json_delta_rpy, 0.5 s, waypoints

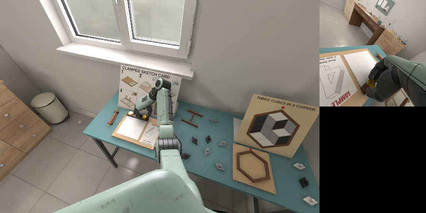R 168 615 802, 0 0 -100, -96 27 0, 25, tips 20 34 149, 31 79 150, 8 77 150, -13 49 79. Base. Head 68 48. Camera 60 74 1500, 25 62 -74, 93 -37 0

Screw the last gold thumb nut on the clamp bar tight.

{"arm": {"position": {"x": 0.0, "y": 0.4, "z": 0.9}, "rotation": {"roll": 0.0, "pitch": 0.1, "yaw": 1.6}, "grip": 0.04, "thumb": {"thumb_x": 2.4, "thumb_y": 32.1, "thumb_z": -11.2}, "index": {"index_x": -2.3, "index_y": -16.4, "index_z": -5.2}, "middle": {"middle_x": -1.6, "middle_y": -14.6, "middle_z": -6.5}, "ring": {"ring_x": 0.0, "ring_y": 0.1, "ring_z": -5.5}}, "base": {"forward": 0.0, "left": -0.1, "turn_left": 0.0}}
